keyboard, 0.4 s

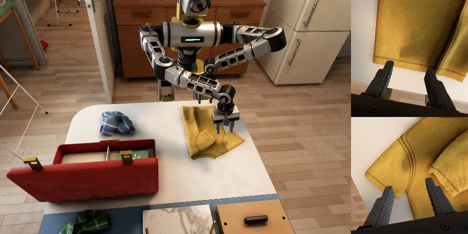R 251 771 743, 14 99 1, -98 14 -10, 50. L 182 778 958, 0 100 0, -99 0 -10, 50. Base. Camera 841, 2 68 73, 100 -3 0

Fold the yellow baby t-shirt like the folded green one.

R> a1 r11 L> d6 r11 w1
